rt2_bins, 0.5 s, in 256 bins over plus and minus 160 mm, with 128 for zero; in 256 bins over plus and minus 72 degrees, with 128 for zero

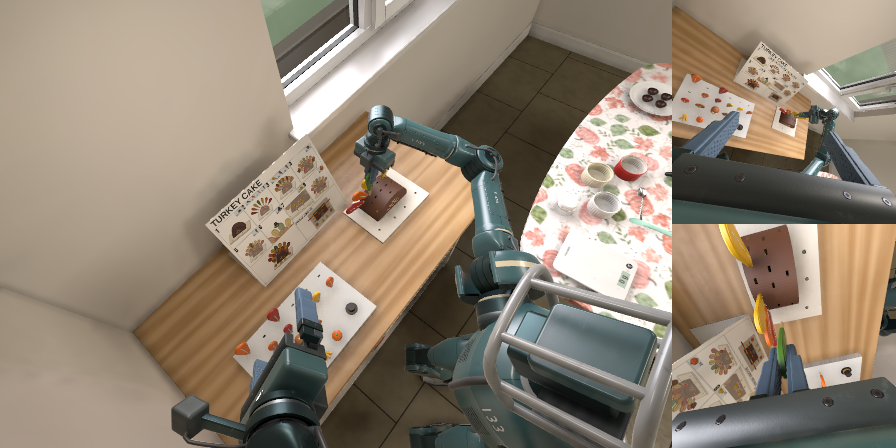R 329 -568 231, 12 13 -98, -76 65 -1, 8. L 449 -24 651, 22 -74 -63, -51 -64 57, 110. Base. Camera 338 65 1114, 9 -47 -88, -100 -4 -8

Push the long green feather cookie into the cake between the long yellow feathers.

0 109 75 111 129 128 127 241 128 128 128 128 128 128 0 128 128 128
